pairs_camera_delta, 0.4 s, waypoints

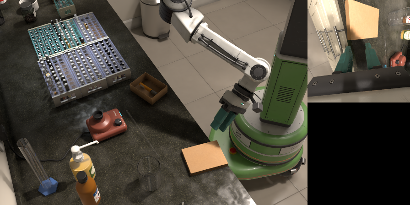R 218 79 1150, -50 82 28, -69 -18 -70, 32. Camera 984, -5 -67 -74

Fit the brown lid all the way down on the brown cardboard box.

position x=+29 y=+3 z=+16 rotation rx=-12.6 ry=-20.8 rz=+8.2
